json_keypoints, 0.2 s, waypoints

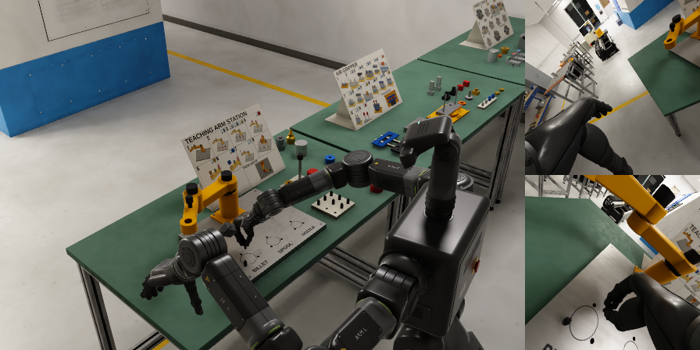R 628 -68 62, -1 0 -100, 100 -9 -1, 2, tips 15 39 124, 24 54 125, 6 57 125, -10 43 56, -22 42 51. L 403 479 382, 0 0 -100, -100 1 0, 96, tips 15 12 123, 21 -106 124, 4 -106 125, -13 -107 122, -28 -104 102. Base. Camera -247 1076 1234, 48 -70 -53, -83 -55 -3
{"right": {"points": [628.6, -67.9, 182.0, 616.9, -67.0, 62.1, 638.9, -68.9, 61.9], "thumb": [15.3, 38.8, 123.8], "index": [23.6, 54.4, 125.2], "middle": [6.1, 57.3, 124.7], "ring": [-10.0, 43.2, 56.0], "little": [-21.9, 41.9, 50.7]}, "left": {"points": [402.3, 478.6, 501.9, 344.6, 479.5, 381.7, 460.6, 478.6, 382.0], "thumb": [15.0, 12.0, 123.1], "index": [21.1, -105.7, 124.2], "middle": [4.0, -106.2, 125.3], "ring": [-12.6, -106.9, 121.5], "little": [-28.1, -104.4, 102.2]}, "base": [0.0, 0.0, 0.000]}

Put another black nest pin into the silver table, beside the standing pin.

{"right": {"points": [634.1, -49.1, 180.8, 624.0, -48.2, 60.8, 644.1, -50.0, 60.8], "thumb": [15.8, 51.8, 118.9], "index": [22.3, 48.3, 123.2], "middle": [5.9, 50.3, 121.6], "ring": [-10.2, 42.7, 55.7], "little": [-21.6, 41.9, 50.6]}, "left": {"points": [401.7, 478.3, 502.1, 344.1, 479.1, 381.9, 460.1, 478.2, 382.3]}, "base": [0.1, 0.0, 0.000]}
